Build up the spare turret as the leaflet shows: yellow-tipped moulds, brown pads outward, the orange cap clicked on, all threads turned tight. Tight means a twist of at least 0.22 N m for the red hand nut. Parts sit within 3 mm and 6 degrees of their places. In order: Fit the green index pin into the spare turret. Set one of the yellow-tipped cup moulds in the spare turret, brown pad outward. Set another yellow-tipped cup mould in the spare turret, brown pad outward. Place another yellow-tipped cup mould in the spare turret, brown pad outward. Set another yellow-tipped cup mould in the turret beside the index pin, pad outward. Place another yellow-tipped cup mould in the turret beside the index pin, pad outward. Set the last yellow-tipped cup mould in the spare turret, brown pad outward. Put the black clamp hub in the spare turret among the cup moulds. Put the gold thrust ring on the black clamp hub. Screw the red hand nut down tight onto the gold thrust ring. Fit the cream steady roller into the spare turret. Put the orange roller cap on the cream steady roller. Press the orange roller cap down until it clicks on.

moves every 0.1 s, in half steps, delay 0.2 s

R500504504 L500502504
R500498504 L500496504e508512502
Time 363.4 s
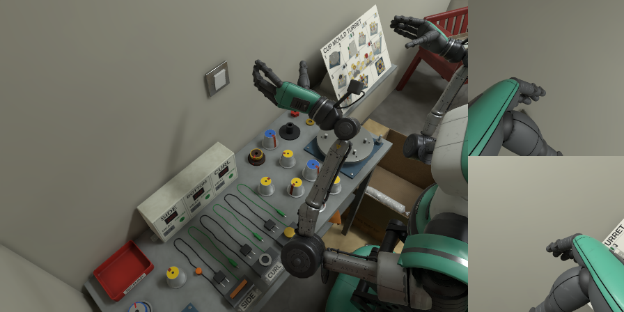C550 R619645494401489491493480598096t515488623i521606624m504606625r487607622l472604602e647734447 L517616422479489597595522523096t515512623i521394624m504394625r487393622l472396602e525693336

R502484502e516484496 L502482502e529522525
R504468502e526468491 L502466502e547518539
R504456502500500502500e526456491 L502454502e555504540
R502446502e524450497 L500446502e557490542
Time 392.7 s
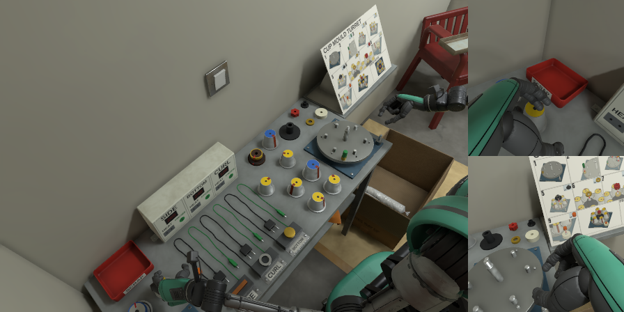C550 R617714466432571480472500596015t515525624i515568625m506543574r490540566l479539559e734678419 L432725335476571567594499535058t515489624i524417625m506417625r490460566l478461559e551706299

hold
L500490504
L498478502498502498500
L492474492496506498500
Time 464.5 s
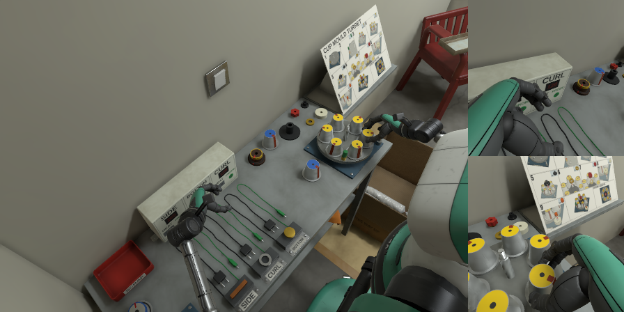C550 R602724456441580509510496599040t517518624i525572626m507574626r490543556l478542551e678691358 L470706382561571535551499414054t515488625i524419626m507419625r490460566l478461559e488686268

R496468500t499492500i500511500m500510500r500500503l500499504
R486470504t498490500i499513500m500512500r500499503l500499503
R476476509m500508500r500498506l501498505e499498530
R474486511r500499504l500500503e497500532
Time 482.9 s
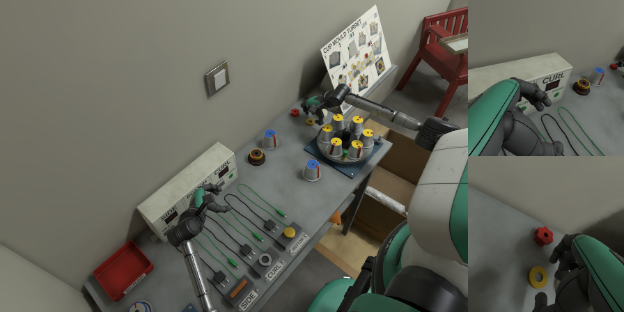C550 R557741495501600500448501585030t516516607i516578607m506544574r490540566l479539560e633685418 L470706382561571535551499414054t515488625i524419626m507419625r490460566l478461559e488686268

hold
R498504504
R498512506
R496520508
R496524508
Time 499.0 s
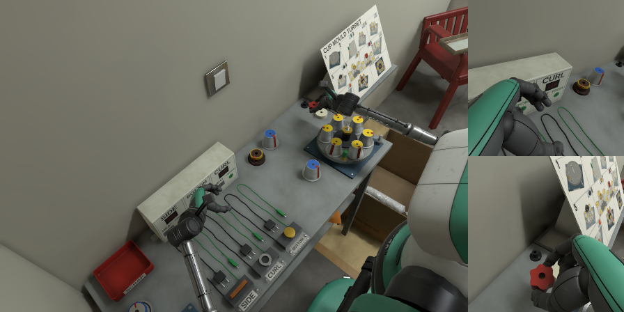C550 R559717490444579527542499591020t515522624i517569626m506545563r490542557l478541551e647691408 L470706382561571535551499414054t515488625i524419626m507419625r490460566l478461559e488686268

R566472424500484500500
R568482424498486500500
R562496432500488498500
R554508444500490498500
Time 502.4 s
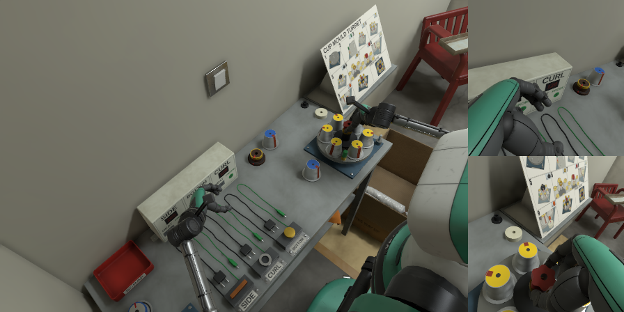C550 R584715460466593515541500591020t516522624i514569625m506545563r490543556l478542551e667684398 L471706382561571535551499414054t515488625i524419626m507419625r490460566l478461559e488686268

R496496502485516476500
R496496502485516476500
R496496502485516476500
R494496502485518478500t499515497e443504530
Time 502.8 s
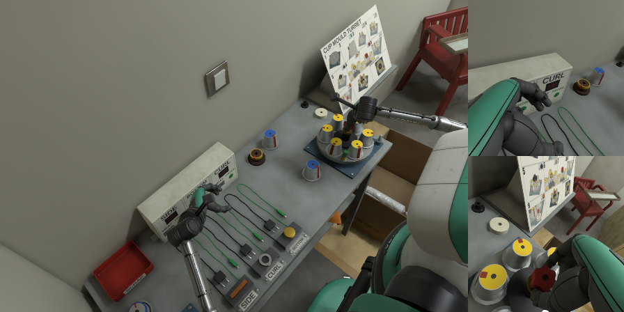C550 R583715461485599508552501586020t516522624i514569625m506545563r490543556l478542551e659678410 L470706382561571535551499414054t515488625i524419626m507419625r490460566l478461559e488686268

R494496500490526488500e457466537
R496496500496534496500e475434541
R500498500500540500500e477424539
R502498500500542500500e473428533
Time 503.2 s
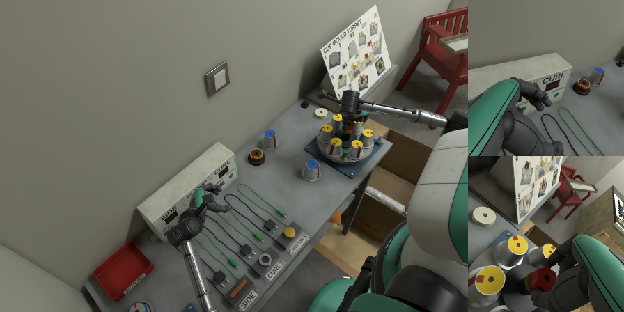C550 R583715461500600500564500577020t515523624i514570625m506545563r490543556l478542551e648675418 L470706382561571535551499414054t515488625i524419626m507419625r490460566l478461559e488685268

R502498500498542500500e473440525
R500498500498542500500e469448521
R500498500500542500500t502513497e471458517
R500498498500546500500t501506499i501493499e466464515
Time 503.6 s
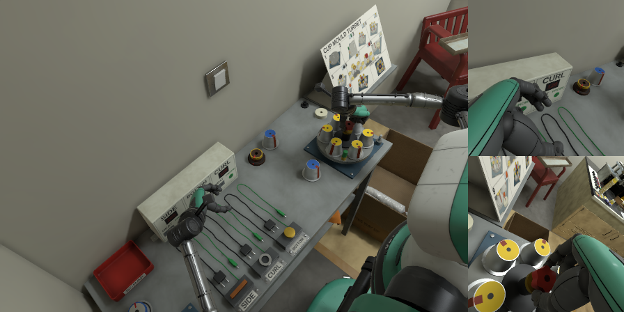C550 R583715461500600500584500555020t515522624i514570625m506545563r490543556l478542551e643661425 L470706382561571535551499414054t515488625i524419626m507419625r490460566l478461559e488686268

R500498498500550500500t501500500i500501500e464468513
R500496500500540498500t500499500
Rt500499500i500501500
R500498500500504500500t500498500i500502500e494492502
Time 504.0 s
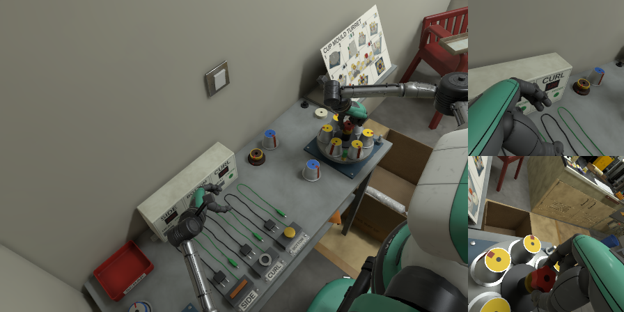C550 R583715461500600500597500524021t515521625i515571626m506545563r490543556l478542551e637653428 L470706382561571535551499414054t515488625i524419626m507419625r490460566l478461559e488686268

Rt500497500i500503500e502492500
Rt500496500i500505500m500499505r500500503l500499501
Rt500497500m500500506r500498506l501497503
Rt500499500m500500506r500499504l500498504
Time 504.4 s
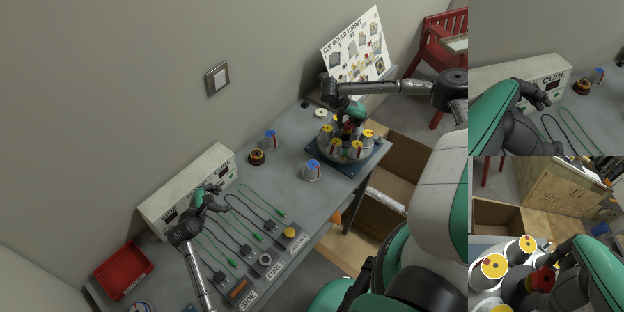C550 R583714461500600500599500515025t515519625i514573626m506545563r490543556l478542551e635651428 L470706382561571535551499414054t515488625i524419626m507419625r490460566l478461559e488686268

R502502498498492500500m500500506r500498505
R502502496498478500500m500499505r500499504l500500502
R502502496500454500500r500498503l501499505
R502500498500428500500m500500502r500500502
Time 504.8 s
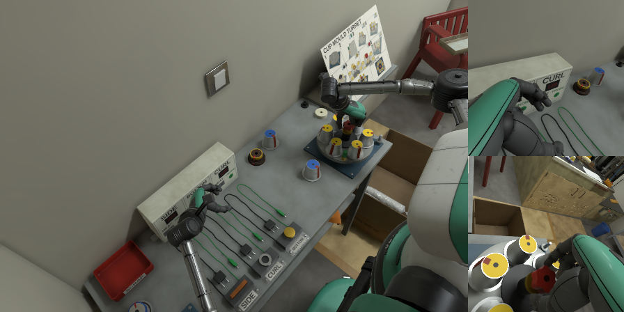C550 R583715461500600499598500517029t515516625i514577626m506544570r490542561l478540554e635652428 L470706382561571535551499414054t515488625i524419626m507419625r490460566l478461559e488686268

R502500498500406502500r500500502
R500498498500394502500
R500498500500390502500i500499500
R500500500500388500500
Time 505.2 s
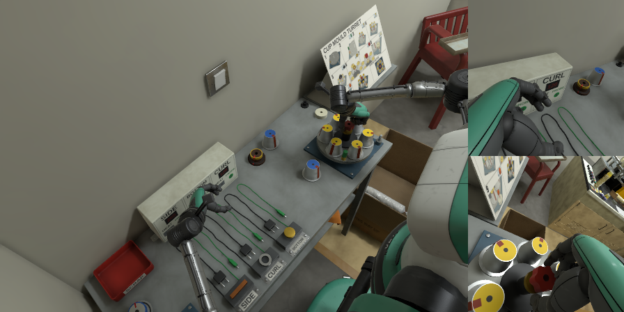C550 R583715460500600499579501561029t515517625i514577626m506544574r490540565l478539559e644651426 L470706382561571535551499414054t515488625i524419626m507419625r490460566l478461559e488686268

R502500500500388502500
R500500498500388502500
R500500498500390502500e572490442
R500500500500394502500
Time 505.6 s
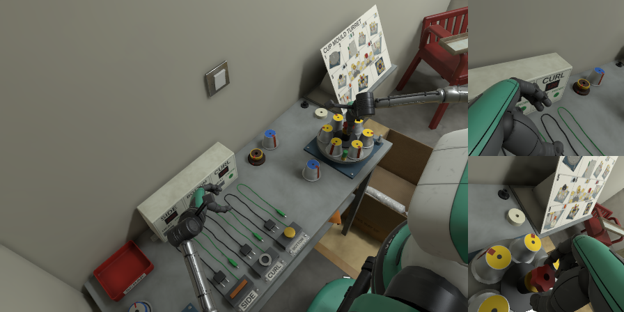C550 R583715460501600498511501599029t515517625i515577626m507544574r490540566l479539559e662648416 L470706382561571535551499414054t515488625i524419626m507419625r490460566l478461559e488686268

R500498500500402504500e533480465
R502498502498414504500
R502498504498422504500
R500500504500424502500
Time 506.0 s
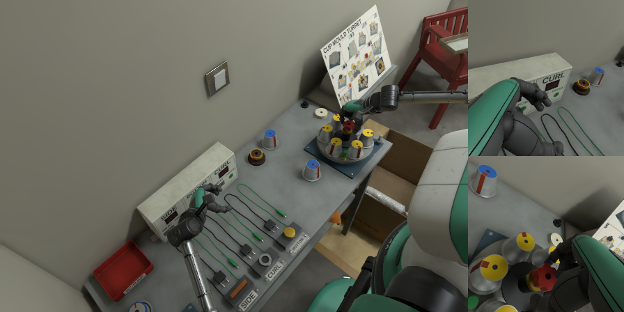C550 R583715459502600499439502579029t515517625i515577626m507544574r490540566l479539559e673645407 L470706382561571535551499414054t515488625i524419626m507419625r490460566l478461559e488686268

R498498502500424502500
R498498500500422502500
R500498500500414502500
R500498500500400502500
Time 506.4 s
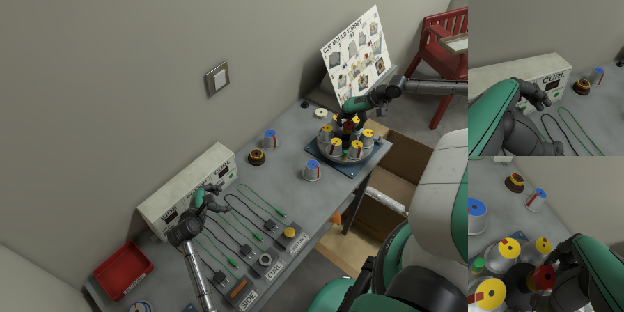C550 R584715460501600499406502535029t515517625i515577626m507544574r490540566l479539559e672644407 L470706382561571535551499414054t515488625i524419626m507419625r490460566l478461559e488685268

R498498500500390502500
R498500500500388502500
R498498500500386502500
R500498500500386500500
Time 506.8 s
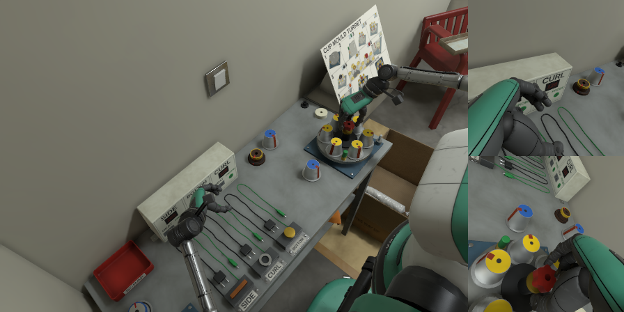C550 R584715460501600500405501467029t515517625i515577626m507544574r490540566l479539559e663647415 L471706382561571535551499414054t515488625i524419626m507419625r490460566l478461559e488685268

R500500498500386498500t500505500i500494500
R500502500500388498500
R500500500500396498500t500505500i500494500
R502500500502410498500t500505500i500494500e439500518
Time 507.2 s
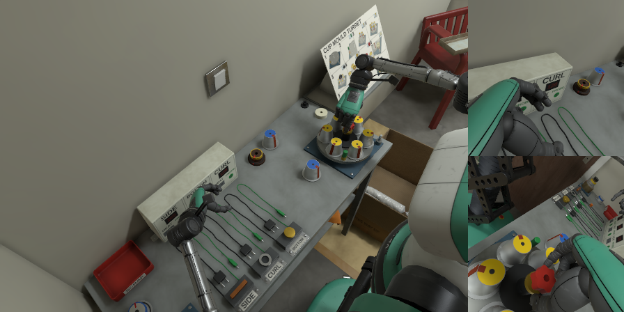C550 R583715460499600500459499409027t515517625i515575626m507544574r490540566l479539559e645651425 L470706382561571535551499414054t515488625i524419626m507419625r490460566l478461559e488685268

R502500500502438498500t500500499i500496500
R502500500502470498500t500507498i501492498m500500499r500500499
R502500500500506498500t500513497i502486496m500500497r500500497l501501498
R502500500500542498500t501518496i503482495
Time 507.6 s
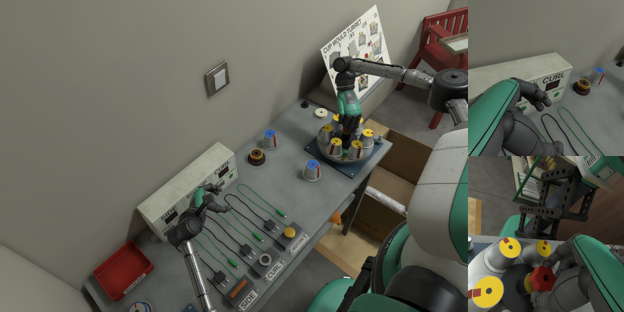C550 R583715460499600499521499402022t515521625i514571626m507544574r490540566l479539559e633652429 L470706382561571535551499414054t515488625i524419626m507419625r490460566l478461559e488686268

R502500500500572498500m500500497r500500497l501500497
R502500500500592498500t503518496m500500497r500500497l500500498
R502498500500604500500m500500497l500500498
R502500500500608500500m500500497r500500497l500500498
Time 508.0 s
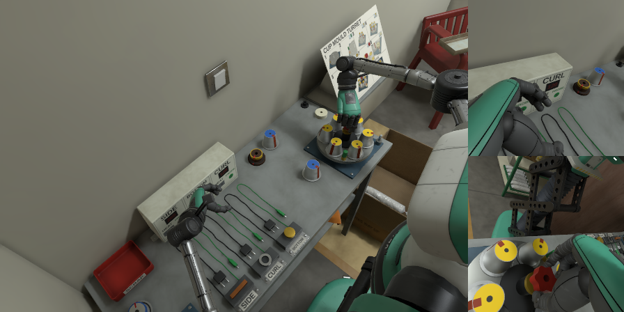C550 R583715460500600499497499400020t514522624i515569625m507544571r490540563l479540557e636652428 L470706382561571535551499414054t515488625i524419626m507419625r490460566l478461559e488686268

R502500500500610500500
R502500498500610500500m500500497r500501497l500501498
R502500498500610500500
R504500498500610500500m500500497r500501498l500501498
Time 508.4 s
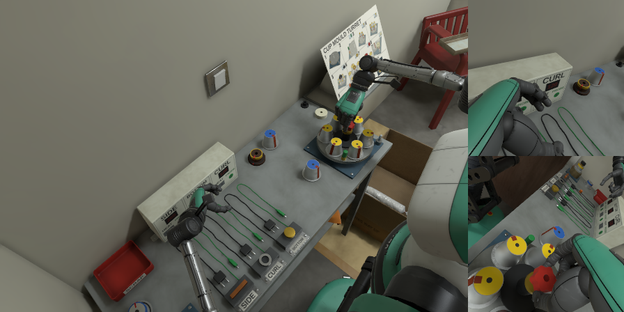C550 R583715460501600499429500429020t514522624i515569625m507544567r490540560l479540554e653650422 L470706382561571535551499414054t515488625i524419626m507419625r490460566l478461559e488686268

R504500498500604500500e564482448
R504500498500592500500t504517496m500501498r500501498l500501498
R502502498500584500500
R502502498502580500500
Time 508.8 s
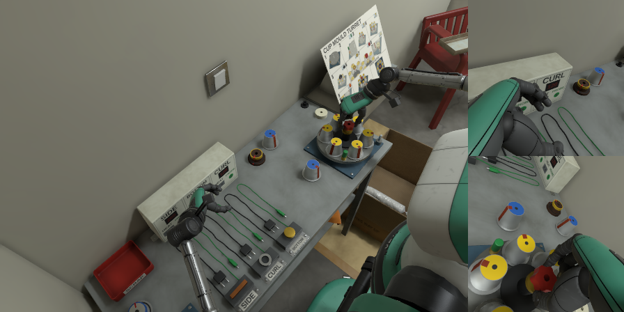C550 R583715460501600499400501499019t514523624i515570625m507544564r490541558l478541552e668646411 L470706382561571535551499414054t515488625i524419626m507419625r490460566l478461559e488686268

R502502496502578500500e515490484
R502502496500576498500
R502502498500580498500
R502502498500584498500t503515497r499501499
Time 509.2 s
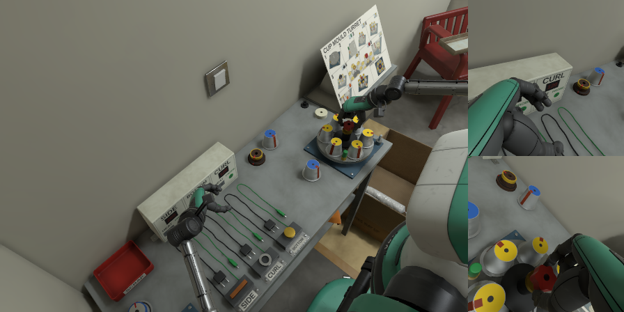C550 R583715460500600499416501554020t515523624i515571625m507545563r490542556l478542551e673643406 L470706382561571535551499414054t515488625i524419626m507419625r490460566l478461559e488686268

R502500498502590500500
R500500498502600500500
R500500498500608498500
R500500498500610498500
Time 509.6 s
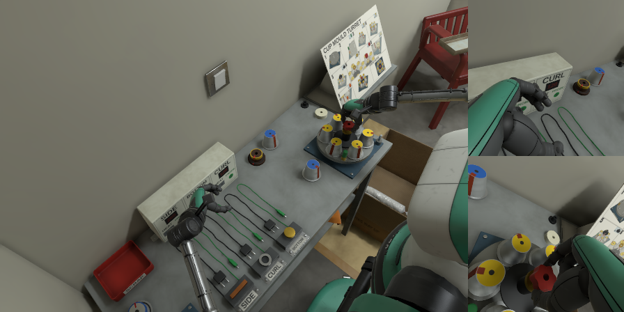C550 R583715460500600499460501592020t516523624i515571626m507545563r490543556l478542551e671644409 L470706382561571535551499414054t515488625i524419626m507419625r490460566l478461559e488686268

R500500498500608498500
R500500498500608498500
R500500498500608496500e413524543
R500500498500610496500
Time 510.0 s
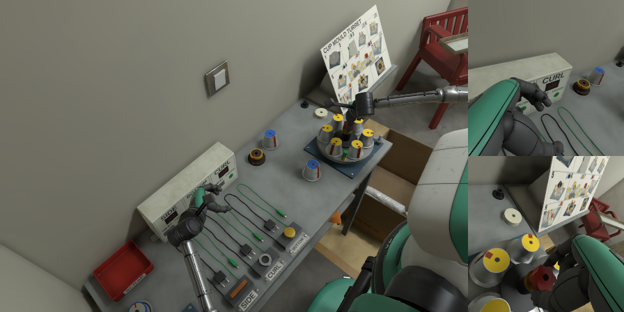C550 R583715460499600499536501593020t516523624i515570625m507545563r489543556l478542551e657649419 L470706382561571535551499414054t515488625i524419626m507419625r490460566l478461559e488686268

R500498500500602498500t501509498i501490498
R500500498500586498500t500501500i500499500e443500518
R500498500500562498500t500499500i500501500e456482513
R500498500500532500500t500499500i500502500
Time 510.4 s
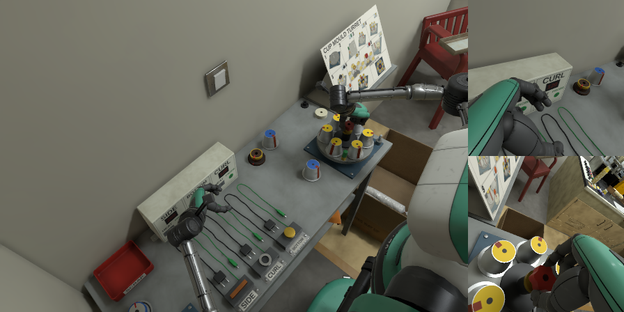C550 R583715460500600499591500542020t516522624i515570625m507545563r489543556l478542551e641654426 L470706382561571535551499414054t515488625i524419626m507419625r490460566l478461559e488686268

Rt500499500i500502500
Rt501498500i500502500
Rt500495500i500505500m500499504r500499502l500499501
Rt500496500i500504500m500500506r500498506l501498505
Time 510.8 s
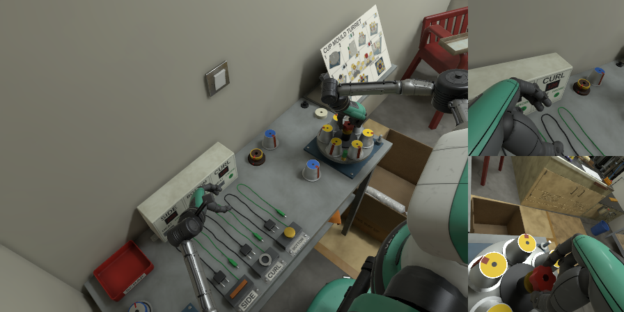C550 R583715460500600500599500515024t516520624i515572626m507545563r489543556l478542551e635652428 L470706382561571535551499414054t515488625i524419626m507419625r490460566l478461559e488686268

Rt499498500m500500506r500499504l500499504
R500498500500494500500m500500506r501498504l501498504
R500498500500480500500m500499505r500499505l501498503
R498500500500460500500t500501500l501499503
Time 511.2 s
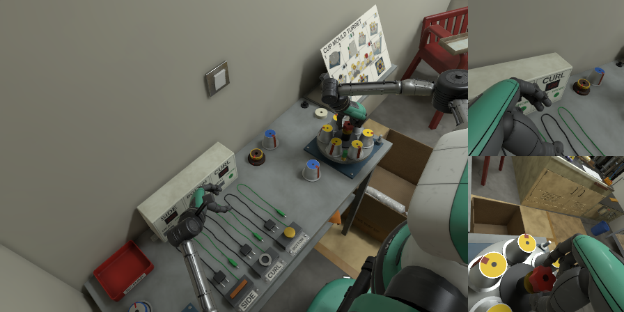C550 R583715460500600499599500515030t516516624i515577626m507544569r490541560l478540555e635652428 L470706382561571535551499414054t515488625i524419626m507419625r490460566l478461559e488686268

R500500500500434500500
R502500500500412500500m500500501r500500502l500500501
R502500500500398500500l500500501
R500500498500392502500
